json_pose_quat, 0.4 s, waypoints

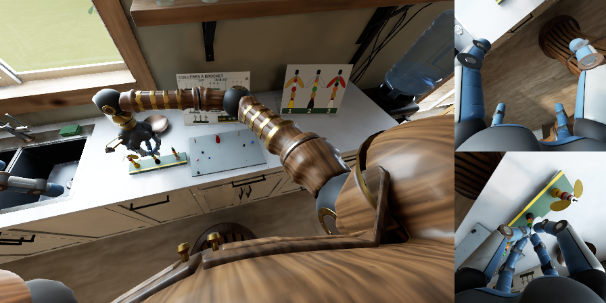R 596 216 138, 0 0 -100, 100 -7 0, 5, tips 0 -13 180, 23 0 178, -1 12 181, -23 0 179. L 265 360 484, 0 0 -100, 15 -99 0, 195, tips 0 110 179, 110 0 179, 0 -110 179, -110 0 179. Base. Camera 102 -17 749, 52 -17 -84, -30 -95 0
{"right": {"position": [0.596, 0.216, 0.138], "rotation": [0.000, 0.730, 0.683, -0.001], "gripper": 0.005, "thumb": [0.000, -0.013, 0.180], "index": [0.023, 0.000, 0.178], "middle": [-0.001, 0.012, 0.181], "ring": [-0.023, 0.000, 0.179]}, "left": {"position": [0.265, 0.360, 0.484], "rotation": [0.000, 0.997, 0.073, 0.000], "gripper": 0.195, "thumb": [0.000, 0.110, 0.179], "index": [0.110, 0.000, 0.179], "middle": [0.000, -0.110, 0.179], "ring": [-0.110, 0.000, 0.179]}, "base": [0.000, 0.000, 0.000]}

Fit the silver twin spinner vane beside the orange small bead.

{"right": {"gripper": 0.013, "thumb": [0.000, -0.019, 0.180], "index": [0.023, 0.000, 0.179], "middle": [-0.001, 0.015, 0.181], "ring": [-0.024, 0.000, 0.179]}}
